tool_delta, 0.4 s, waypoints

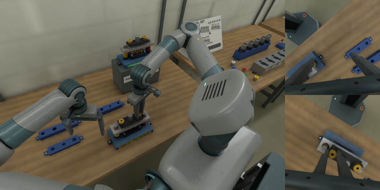R 15 713 549, 0 100 0, -61 0 -79, 27. L -217 685 414, 0 100 0, -100 0 -1, 128. Base. Camera 862, 3 72 69, 100 -5 0

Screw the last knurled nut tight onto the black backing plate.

R499500501501500509473 L500500500500500500501 B500500500
